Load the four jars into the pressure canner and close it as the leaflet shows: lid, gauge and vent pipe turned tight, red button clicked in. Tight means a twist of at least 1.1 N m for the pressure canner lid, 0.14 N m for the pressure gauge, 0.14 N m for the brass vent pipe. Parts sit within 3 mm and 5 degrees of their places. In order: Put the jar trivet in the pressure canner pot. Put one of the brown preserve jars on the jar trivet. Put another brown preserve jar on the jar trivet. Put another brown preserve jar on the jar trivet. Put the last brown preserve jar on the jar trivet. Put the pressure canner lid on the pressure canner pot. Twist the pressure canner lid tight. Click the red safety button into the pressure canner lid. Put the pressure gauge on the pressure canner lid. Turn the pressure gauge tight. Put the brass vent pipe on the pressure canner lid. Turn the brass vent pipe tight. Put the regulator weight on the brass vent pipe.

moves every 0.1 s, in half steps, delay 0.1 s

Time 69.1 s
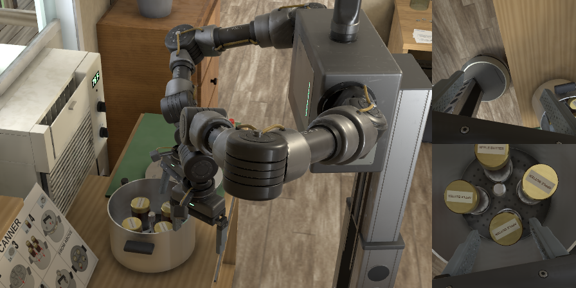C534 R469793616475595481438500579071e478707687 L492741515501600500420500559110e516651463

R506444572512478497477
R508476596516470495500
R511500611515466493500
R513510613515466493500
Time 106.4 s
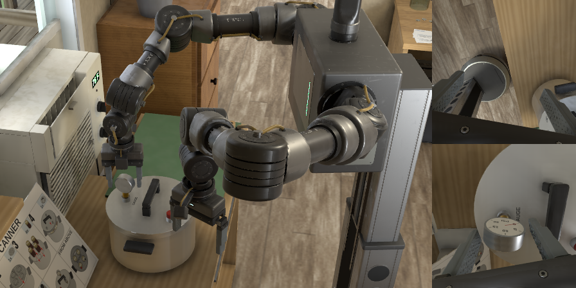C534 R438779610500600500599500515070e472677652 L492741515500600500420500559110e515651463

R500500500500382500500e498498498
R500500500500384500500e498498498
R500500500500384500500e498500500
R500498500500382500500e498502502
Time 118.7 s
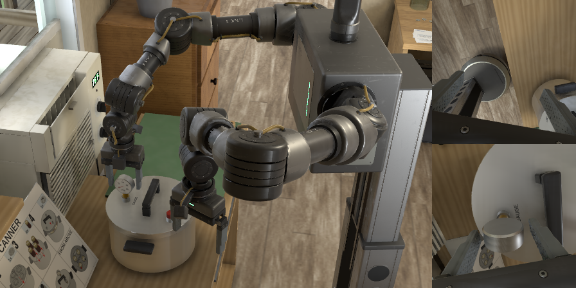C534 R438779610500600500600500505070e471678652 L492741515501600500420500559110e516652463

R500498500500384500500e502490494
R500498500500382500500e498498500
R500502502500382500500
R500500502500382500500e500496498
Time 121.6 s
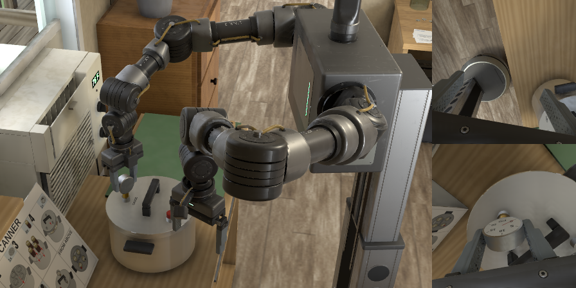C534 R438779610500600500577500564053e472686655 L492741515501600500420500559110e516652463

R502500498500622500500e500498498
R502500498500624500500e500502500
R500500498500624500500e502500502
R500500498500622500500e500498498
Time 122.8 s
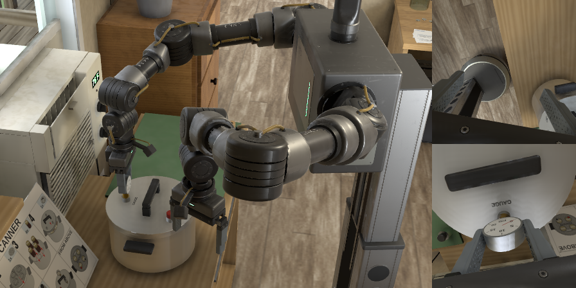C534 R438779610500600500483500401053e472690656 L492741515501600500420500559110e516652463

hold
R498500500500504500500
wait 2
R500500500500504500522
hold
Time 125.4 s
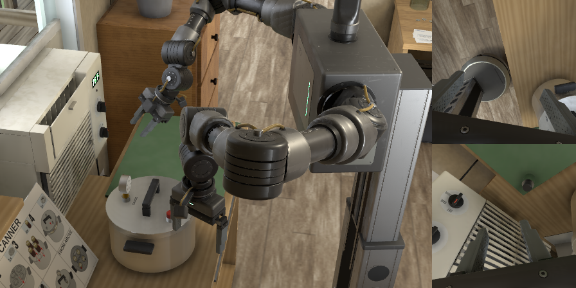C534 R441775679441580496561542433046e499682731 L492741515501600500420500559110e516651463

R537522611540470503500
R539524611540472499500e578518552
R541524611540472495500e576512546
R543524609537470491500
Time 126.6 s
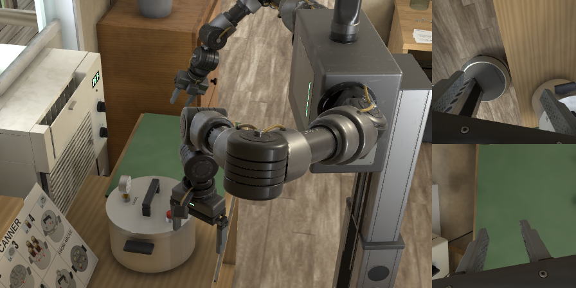C534 R471791745460591514590536524046e540685755 L492741515500600500420500559110e516651463

R575532584505456461500
R585536577501452460500
R588540567497452458500
R578550548493458464500
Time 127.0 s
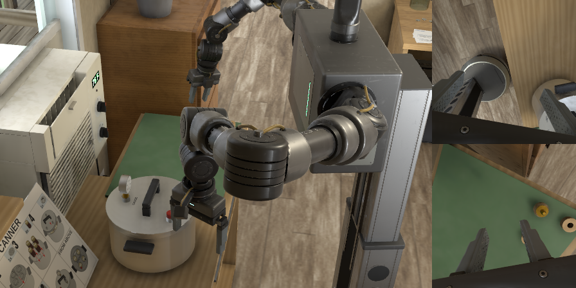C534 R490800764486599505582508557046e543686755 L492741515500600500420500559110e516651463

R563560529492468473500e461532485
R537558515497480482500e465540485
R517548507499490492500e473532486
R502526502
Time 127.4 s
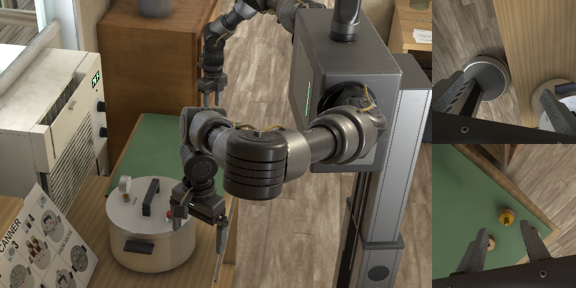C534 R499810768500600500572500570046e537691753 L492741515501600500420500559110e516651463

hold
hold
hold
hold
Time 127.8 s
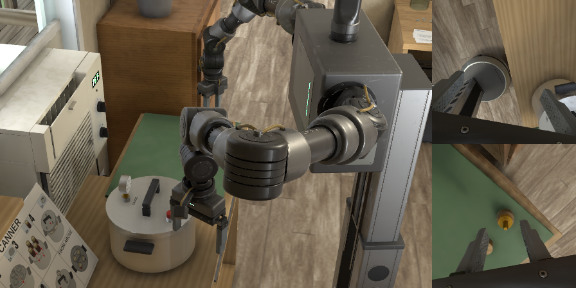C534 R499812769500600500571500570046e535693752 L492741515500600500420500559110e516651463

R502516500
R504532500500502500500
R506540498
R504538500
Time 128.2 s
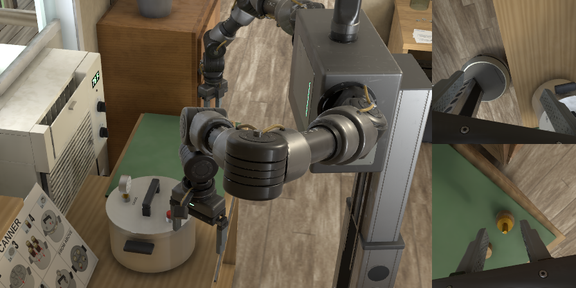C534 R500817768500600500572500570046e533695751 L492741515500600500420500559110e516651463

R502530498
R500520498500500500460
R500510500500500500460
R500504500500500500460
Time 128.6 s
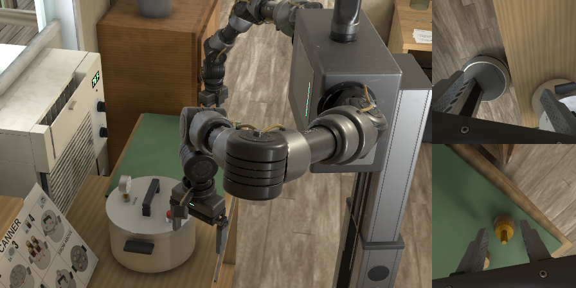C534 R500823768500600500572500570046e531700749 L492741515500600500420500559110e516651463

hold
hold
hold
hold
R500500500500500500468
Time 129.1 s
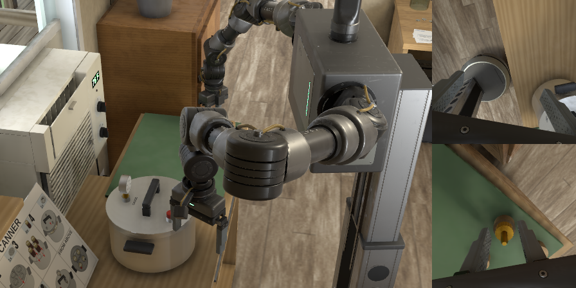C534 R500823768500600500572500570032e530701749 L492741515500600500420500559110e516651463

hold
hold
R500496500
R500474500
R498450500
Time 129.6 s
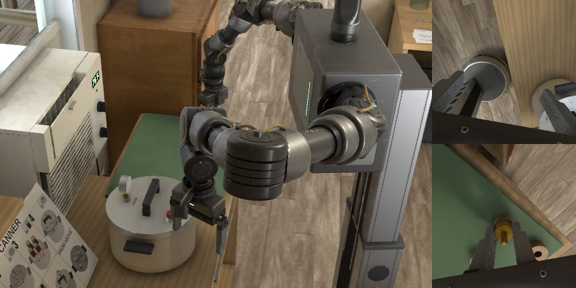C534 R500822768500600500572500570023e531701749 L492741515501600500420500559110e516651463

R490428501502494504500
R476418502505484510500
R443430511512470519500
R411448513520456526500
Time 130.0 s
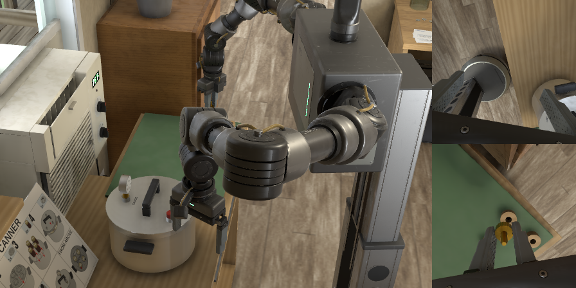C534 R496807769495600503566501575023e537691753 L492741515501600500420500559110e516651463

R395460488527444530500
R398464456533438531500
R414464429532440529500
R427462416532444525500
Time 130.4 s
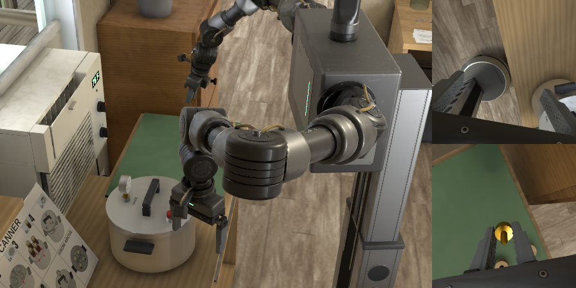C534 R476799764471594515531494595023e539688754 L492741515501600500420500559110e516651463

R438466407528448520500e484496495
R444472400525452516500e473498492
R448474398523454514500e471502490
R451476396523456510500e465508487
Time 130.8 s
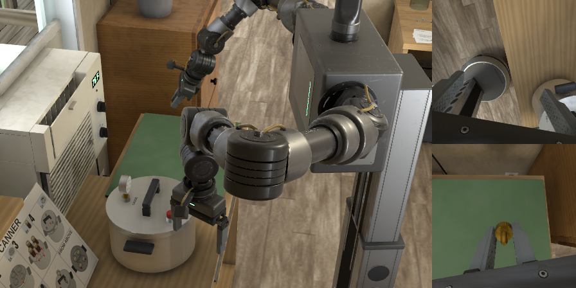C534 R461792742450584519493474596023e535688753 L492741515501600500420500559110e516651463

R457476393521458508500e457504483
R463478391519458507500
R467478390514460505500
R469480388512460501500
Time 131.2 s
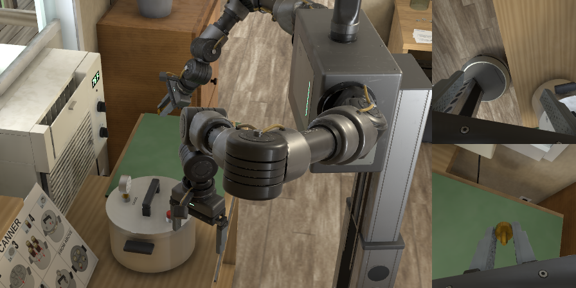C534 R453787719441579514467460586023e526689749 L492741515500600500420500559110e516651463

R471480386512460499500
R475482384512460499500
R481484385512462497500e432496459
R486484383511462493500e424488450
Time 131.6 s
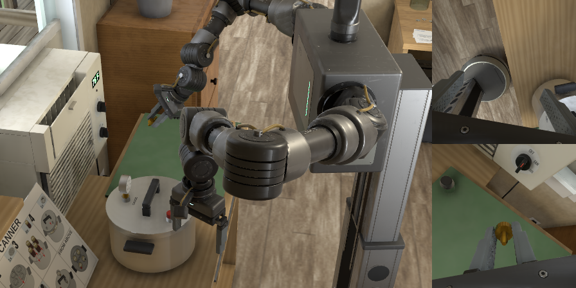C534 R448784698439579505447454571023e517689744 L492741515501600500420500559110e516651463

R489482385513462491500e419484438
R495484384513462489500e418482430
R499486384515462487500e415480419
R503486385517460487500e416474406
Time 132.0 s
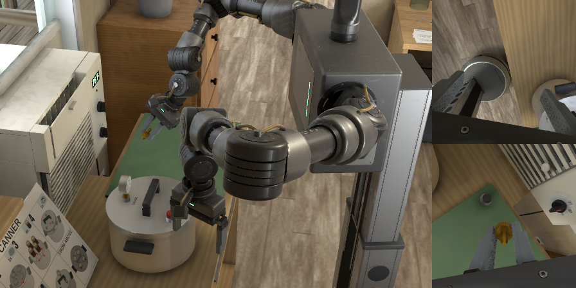C534 R446780674444583496427453549023e500687732 L492741515501600500420500559110e516651463

R509486387519460484500
R515486388519460482500
R523486388520458478500
R531486391520456476500
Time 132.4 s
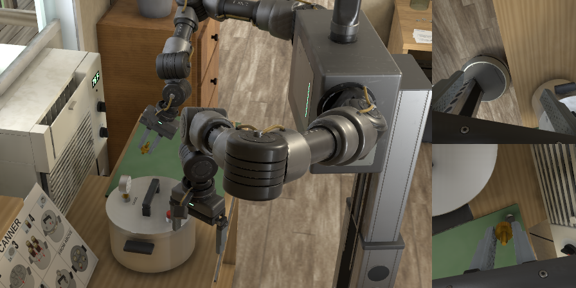C534 R449777647458591492410460514023e480680705 L492741515500600500420500559110e516651463

R546486394520454472500
R558486401520452470500
R575486416520450468500e475466394
R589488433517452466500e484472407
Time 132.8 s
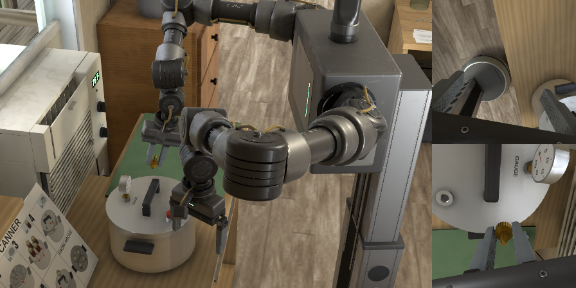C534 R459775629477597495405477481023e474676687 L492741515501600500420500559110e516651463

R589504455512458469500
R578522472508466473500
R547536486505480484500
R517538493501492492500
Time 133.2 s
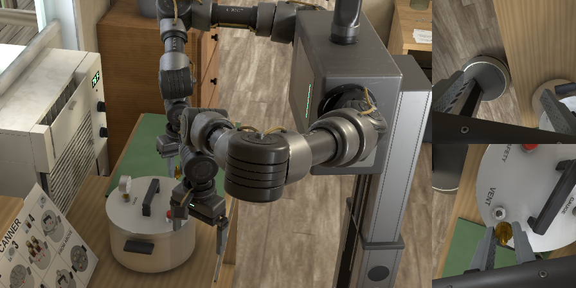C534 R476777620498600500411498454023e471674672 L492741515500600500420500559110e516652463

R502526498
hold
hold
hold
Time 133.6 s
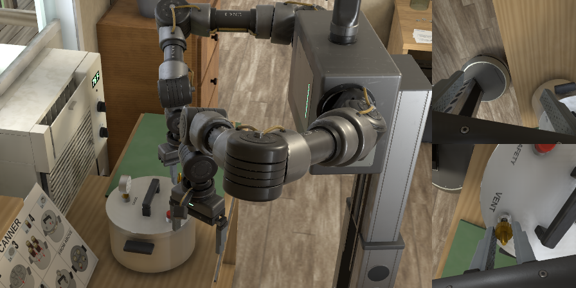C534 R476781619500600500412500453023e471678670 L492741515501600500420500559110e516652463

hold
R498508500
R498518500
R500522500
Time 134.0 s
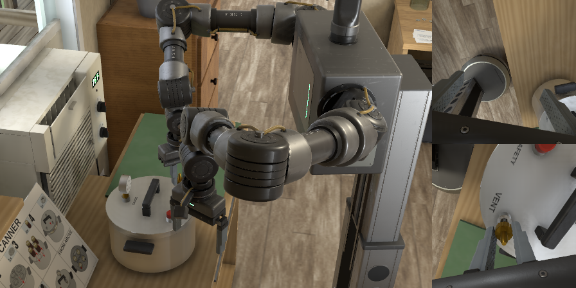C534 R476782619500600500412500453023e471679670 L492741515500600500420500559110e516652463

R500522500
R500520500
R500516500
R500508500500508500500
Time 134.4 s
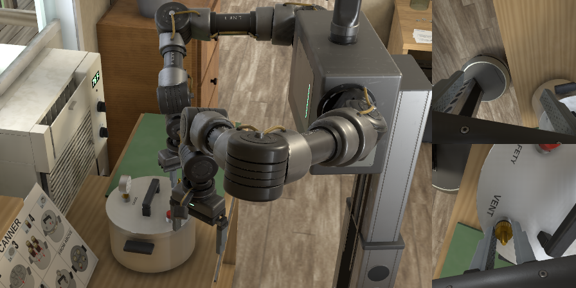C534 R476787619500600500412500453023e471683669 L492741515500600500420500559110e516652463

R500504500500524500500
R500504500500562500500
R500504500500598500500
R500504500500616500500
